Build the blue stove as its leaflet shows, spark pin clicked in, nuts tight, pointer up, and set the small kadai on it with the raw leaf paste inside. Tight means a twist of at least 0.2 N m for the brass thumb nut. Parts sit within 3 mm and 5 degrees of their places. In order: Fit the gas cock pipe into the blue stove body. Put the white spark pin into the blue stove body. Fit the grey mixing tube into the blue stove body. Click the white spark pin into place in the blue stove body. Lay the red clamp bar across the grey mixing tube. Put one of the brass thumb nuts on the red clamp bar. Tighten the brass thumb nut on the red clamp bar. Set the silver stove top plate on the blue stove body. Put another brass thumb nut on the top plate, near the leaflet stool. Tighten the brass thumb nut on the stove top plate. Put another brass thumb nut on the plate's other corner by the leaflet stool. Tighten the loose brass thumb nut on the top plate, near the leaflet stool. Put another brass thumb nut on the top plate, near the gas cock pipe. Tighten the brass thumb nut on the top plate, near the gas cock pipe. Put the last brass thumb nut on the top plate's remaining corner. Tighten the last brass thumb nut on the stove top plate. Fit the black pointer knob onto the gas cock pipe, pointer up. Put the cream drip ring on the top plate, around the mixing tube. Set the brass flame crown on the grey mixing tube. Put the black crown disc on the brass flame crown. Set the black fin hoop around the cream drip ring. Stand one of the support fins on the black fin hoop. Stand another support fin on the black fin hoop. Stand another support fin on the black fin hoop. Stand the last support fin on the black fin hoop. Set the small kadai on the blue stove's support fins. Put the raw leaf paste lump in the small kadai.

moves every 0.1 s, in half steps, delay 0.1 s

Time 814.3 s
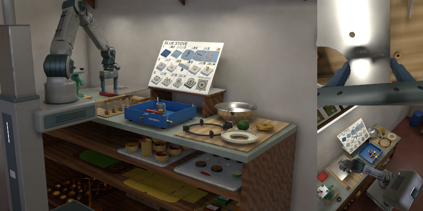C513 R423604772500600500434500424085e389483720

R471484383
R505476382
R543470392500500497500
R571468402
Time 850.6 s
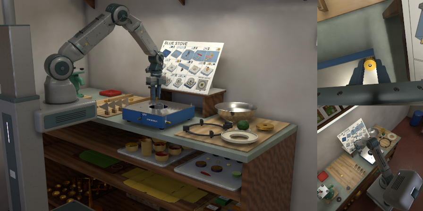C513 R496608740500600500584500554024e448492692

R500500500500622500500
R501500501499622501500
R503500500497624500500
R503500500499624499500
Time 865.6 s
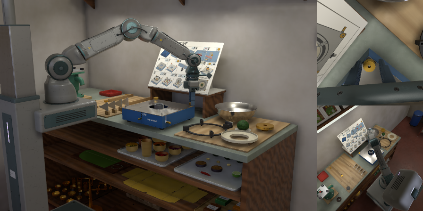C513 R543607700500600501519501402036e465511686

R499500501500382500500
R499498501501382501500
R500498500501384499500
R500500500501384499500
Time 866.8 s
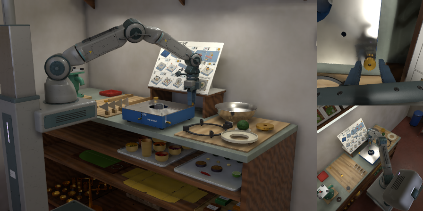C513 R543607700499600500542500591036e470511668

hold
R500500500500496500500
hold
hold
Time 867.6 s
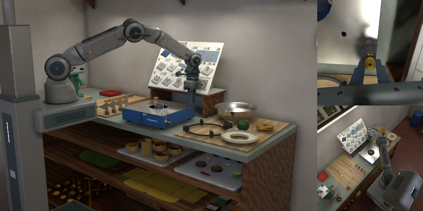C513 R543607700500600501560499580023e470511669

R500500500499616501500
R501500501497616500500
R501500501497616500500
R503500500497618500500
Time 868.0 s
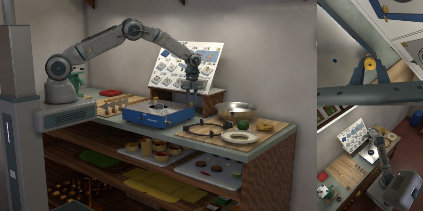C513 R543607700500600501600500508023e468510674

R504500501499618501500
R504500501499616501500
R506500500499616499500
R506500500499618499500
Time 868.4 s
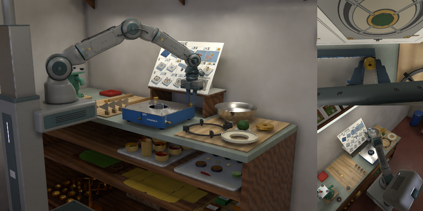C513 R542607700499600500573501432023e466510680

R507500498499618499500
R507500498499616499500
R507500498499616499500
R508500497497618500500
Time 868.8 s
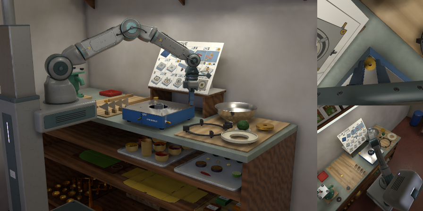C513 R542607701499600501498501400023e465511686

R508500494497618500500
R508500494496618499500
R508500491496618499500
R508498491496610499515
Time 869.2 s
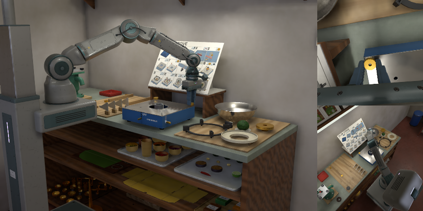C513 R542607701499600501424500435023e463513691

R508498491497570497512
R503500494499528499500
R497502503
R499500504499492499500
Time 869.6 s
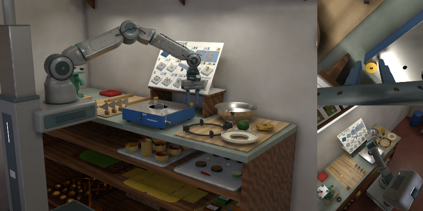C513 R543607699500600501404500472035e462514694

R500500503500452500500
R499500501500410500500
R500500500500386500500
R500500500500382500500
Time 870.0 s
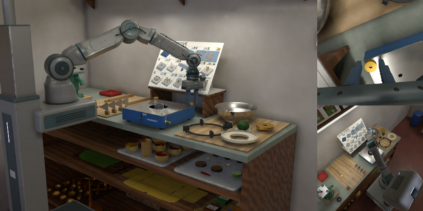C513 R543607700500600500424500435035e463513692

R500498500500384500500e507492479
R500500497501384499500
R499500499503384500500
R499500499501384501500
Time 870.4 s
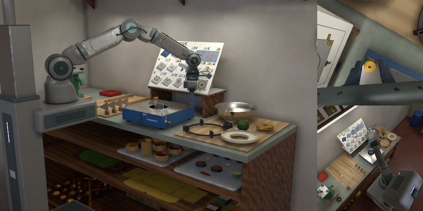C513 R543607700500600501498501400035e464511688

R500498500500384500500
R500500503500382500500
R499500501501382499500
R500500500501384499500
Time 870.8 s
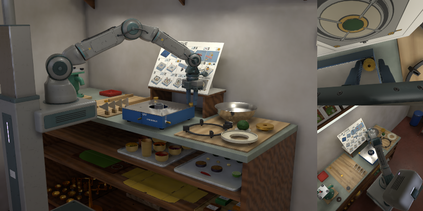C513 R543607700500600500573500432035e466510682

R500498500501384499500
R500500500500384500500
R500500500500384500500
R500500500500384500500
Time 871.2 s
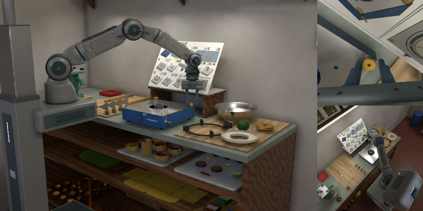C513 R543607700500600500600500508035e468510676

R499500501503382500500
R499500501503382500500e507504479
R500500500501384499500
R500500503501392499465
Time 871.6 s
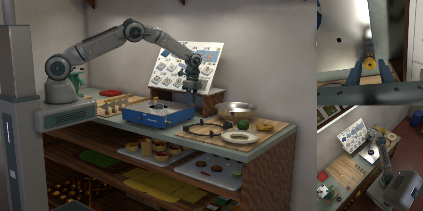C513 R543607700500600501560500580035e469511670

R500500500500430500500
R501500499500472500500
hold
R501500499500508500500
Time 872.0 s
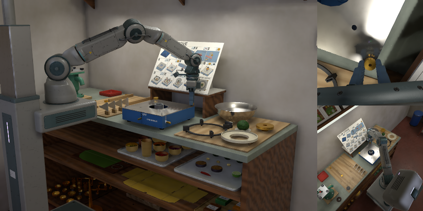C513 R543607700500600500522500598023e470511667

R501500499500548500500
R501500499500592500500
R501500499499614501500
R501500499497610500500
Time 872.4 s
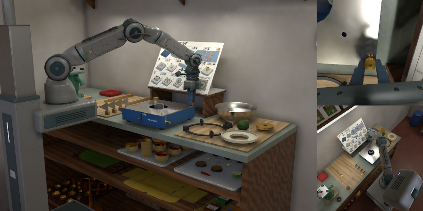C513 R543607700500600501560500580023e470511669

R503500500497572500500
R503500500499530499500
hold
R503500500500502500500
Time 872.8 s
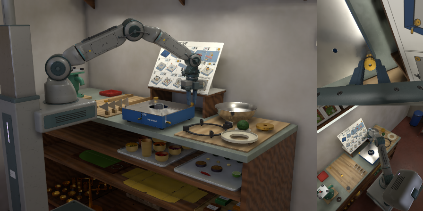C513 R543607700500600501587500549023e469510673

hold
hold
R503500500500548500500
R503500500500594500500
R503500500497616500500
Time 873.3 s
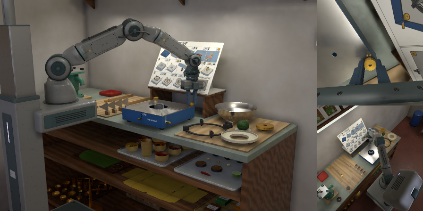C513 R543607700500600501596500529023e468510673

R503500500497618500500
R504500498499618501500
R504500498500620500500
R504500498499620499500
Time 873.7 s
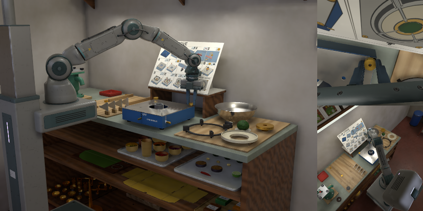C513 R543607700499600501586501449023e467510679

R504500498497620500500
R506500497497618500500
R506498497497618500500
R506498497499620499500
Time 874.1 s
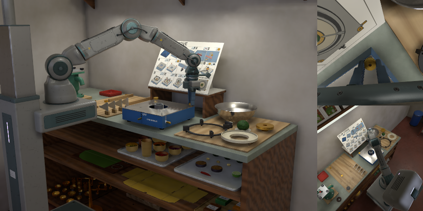C513 R542607700499600501520501402023e465511685

R506498497499620499500
R507498496496620499500
R507498496496618499500
R506498494496618499500
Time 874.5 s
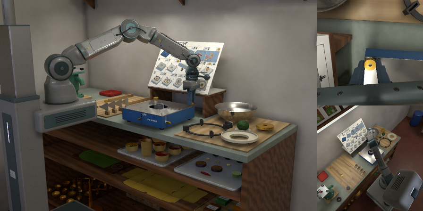C513 R542607701499600501440500420023e463512690

R506498494499612499515
R506498494499574499513
R504498496497530500500
hold
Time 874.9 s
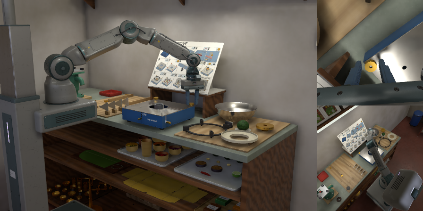C513 R543607700500600501404500471036e462514694

R499500501500492500500
R499500499500454500500
R500500500500412500500
R501500501501388499500
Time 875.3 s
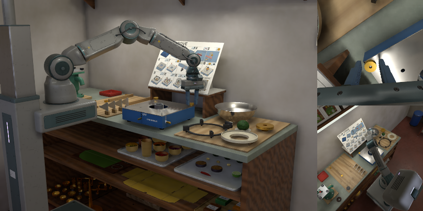C513 R543607700500600500413500452036e462514694

R500500500501384499500
R499498499500382500500
R500500500500382500500
R500500500501384501500e507496479
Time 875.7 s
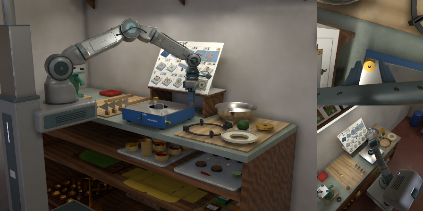C513 R543607700500600500478500403036e464511689

R500500500501384501500
R499500501501384499500
R499500501501384499500
R500498500500382500500
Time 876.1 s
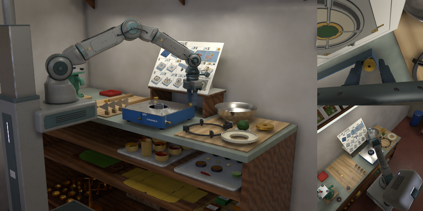C513 R543607700500600501557500418036e465510684

R501498501500382500500
R500500500503384500500
R499500499503384500500
R500500500501384499500
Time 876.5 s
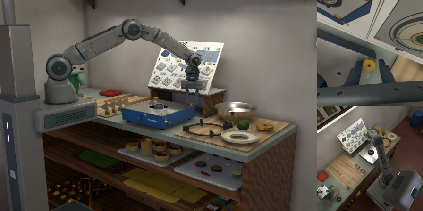C513 R543607700500600501599500488036e467510678

R500502503500384500500
R499500501500384500500
R500500500501382499500
R500498500501382499500
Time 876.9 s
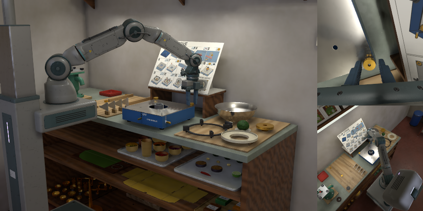C513 R543607700500600500576500565036e469511672

R500500500501392499464
R500500500500430500500
hold
hold
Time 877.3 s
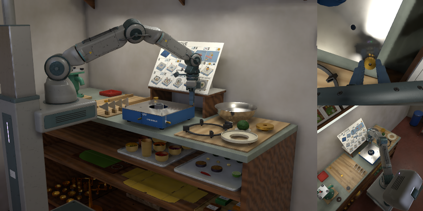C513 R543607700500600500523500597023e470511667

R500500500500508500500
R500500500500546500500
R500500500500590500500
R500500500500612500500
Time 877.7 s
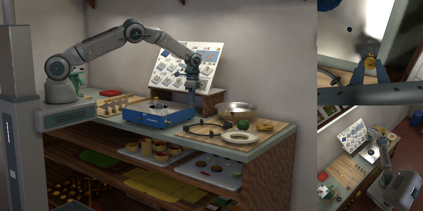C513 R543607700500600500543500590023e470511668

R500500500499616501500
R500500500499616501500
R501500501499618501500
R501500501499618501500
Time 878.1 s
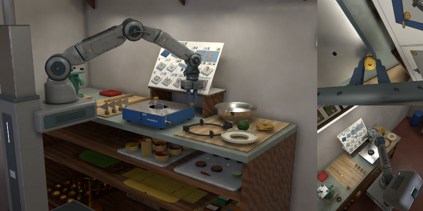C513 R543607700500600501596500529023e469510673

R503500500497610500500
R504500501499570499500
R504500501500528500500
hold
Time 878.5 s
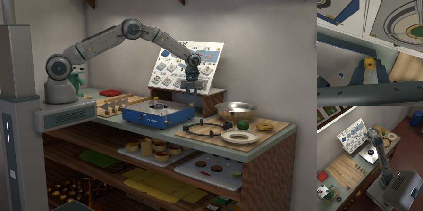C513 R543607700499600500595501467023e467510678

hold
R504500501499546499500
R504500501499592499500
R506500500499614499500
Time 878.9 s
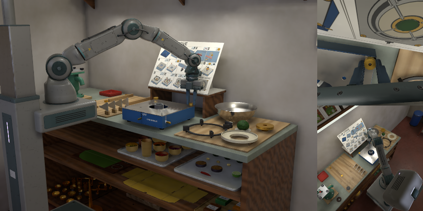C513 R543607700499600500585501447023e467510679

R506500500499616499500
R507500498499616499500
R507500498499618499500
R508500497499618499500
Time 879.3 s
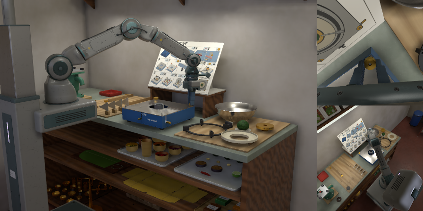C513 R542607700499600501519501402023e465510684

R508500497499618499500
R508500494497616500500
R508500494496616499500
R508500491496618499500e491514533
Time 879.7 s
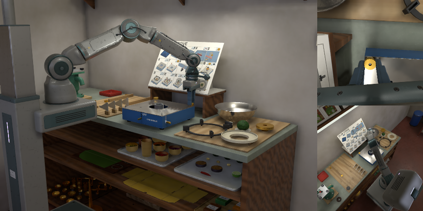C513 R542607701499600502440500420023e464512690

R508498491496610499515
R508498491496570499513
R507498490497528497500
R499502499
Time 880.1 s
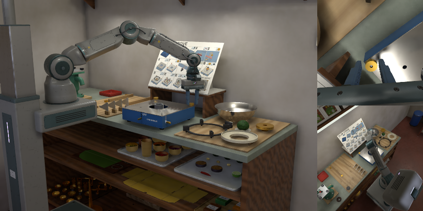C513 R544607700500600501404500471036e462514695

R497500503500492500500
R499500501500452500500
R499500501500410500500
R500500503500388500500
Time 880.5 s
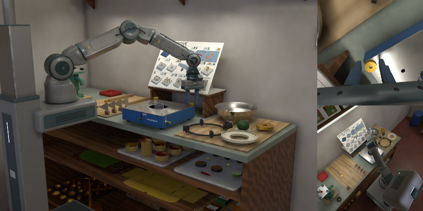C513 R543607700500600501413500451036e462514694

R500500503500384500500
R500500500500382500500
R499500499503384500500
R500500500503384500500
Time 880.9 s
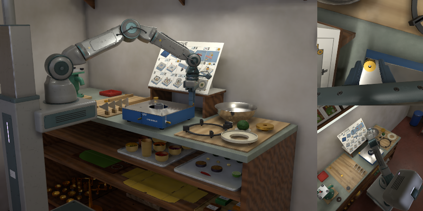C513 R543607700500600500478500403036e464512689

R500500500500384500500
R500498500500382500500
R500498500500382500500
R500500500501384499500
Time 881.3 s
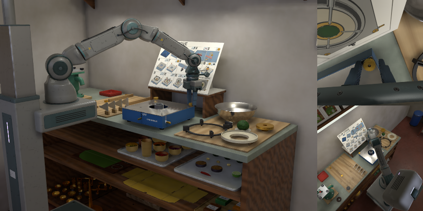C513 R543607700500600500557500418036e466510683

R500500500501384499500
R499500501501384501500
R500500500500384500500
R500502500501384499500e507502479
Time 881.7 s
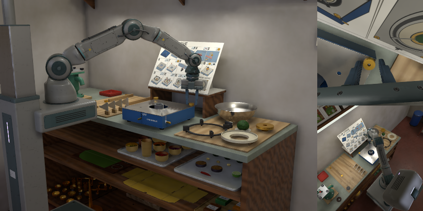C513 R543607700499600500599501488036e467510677

R500500500501382499500
R499498501500382500500
R500500500500384500500
R500500500503384500500
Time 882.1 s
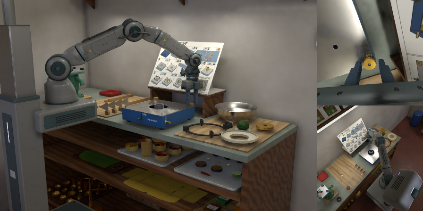C513 R543607700500600500575500566036e469510672

R500500500503390500464
R500498500500430500500
R499500501500474500500
R499500501500496500500
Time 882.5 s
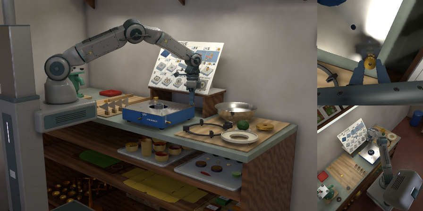C513 R543607700500600500523500597024e470512667

R499500501500508500500
R500500500500548500500
R500500500500592500500
R500500500500616500500
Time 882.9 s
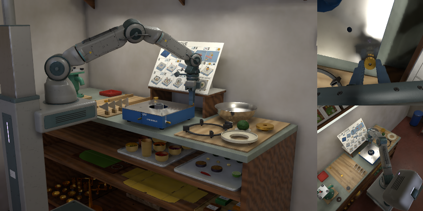C513 R543607700500600500543500590023e470511668

R500500500499620501500
R500500500499620501500
R501500501497620500500
R501500501497620500500
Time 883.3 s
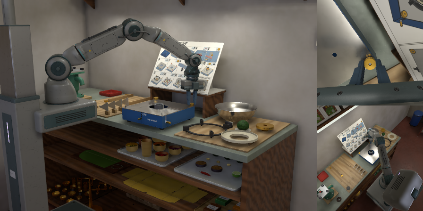C513 R543607700500600501597500526023e468510673

R503500500499620501500
R504500501500620500500
R504500501497620500500
R506500500497620500500
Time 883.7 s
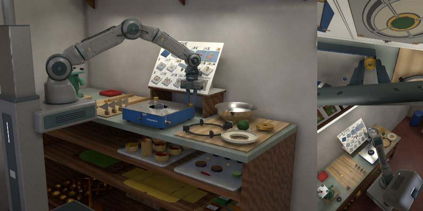C513 R542607700499600501583501444023e466510679

R506500500499614499500
R507500498500574497500
hold
R507500498
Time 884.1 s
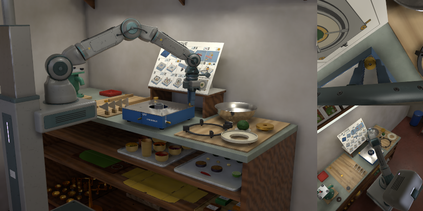C513 R542607700499600501532501405023e465510684

hold
R508500497500504497500
R508500497499522499500
R508500497499540499500
R508500497499550499500
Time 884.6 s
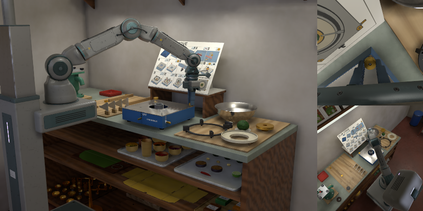C513 R542607700499600501526501403023e465511685

R508500497500552497500
R508500497498552496500
R508500497497552497500
R508500497499552499500
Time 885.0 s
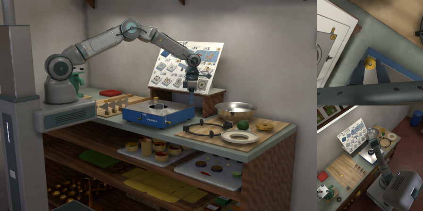C513 R542607701499600501490501401023e464511687

R507500496499552499500
R508500494497552497500
R508500494497552497500
R508500494497554497500
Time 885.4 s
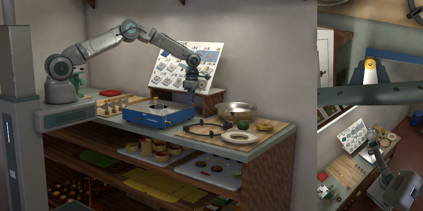C513 R542607701499600501454500411023e464512690

R508498494499554499500
R507498493499552499500
R507498493497552497500
R507498493497552497500
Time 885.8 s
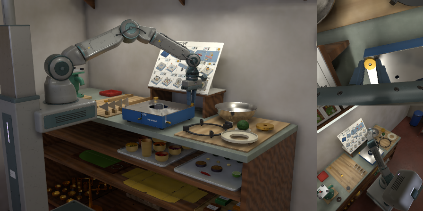C513 R542607701499600502424500435023e463513692

R507498493496554499500
R507498493497554500500
R505498491499548499500
R505498491499530499500
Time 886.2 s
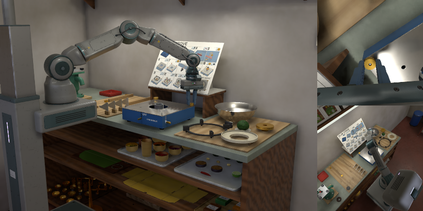C513 R543607701499600501405499468023e462514694

hold
hold
hold
R500500500500500500500
hold
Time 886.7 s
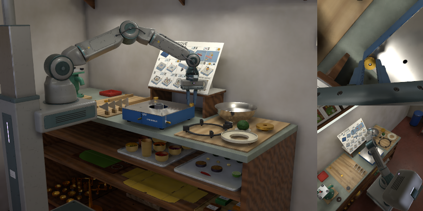C513 R543607701499600502402499481023e462514695

hold
hold
R501500499500498500515
R501500499500498500513
